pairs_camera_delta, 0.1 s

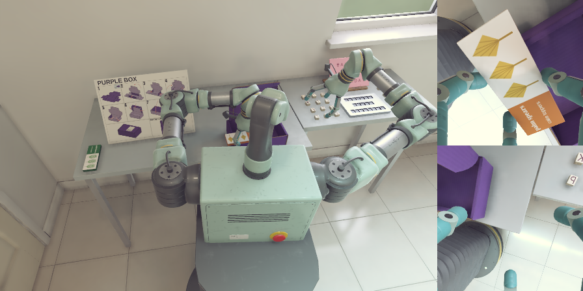R 432 -182 1149, -28 48 83, 94 29 15, 110, tips 0 -63 146, 55 32 147, -55 32 147. L 111 -29 1156, -1 61 79, -21 -78 60, 64, tips 0 47 146, 32 -19 146, -31 -19 146. Base. Camera 1724, -2 -70 -72

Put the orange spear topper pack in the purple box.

R: grip=-1 thumb thumb_x=+0 thumb_y=+0 thumb_z=+0 index index_x=+0 index_y=+0 index_z=+0 middle middle_x=+0 middle_y=+0 middle_z=+0 | L: position x=+56 y=-22 z=+24 rotation rx=+0.2 ry=+0.2 rz=-0.1 grip=-15 thumb thumb_x=+0 thumb_y=-14 thumb_z=-2 index index_x=-2 index_y=+9 index_z=-2 middle middle_x=+2 middle_y=+9 middle_z=-2 | base forward=+0 left=+0 turn_left=+0.0
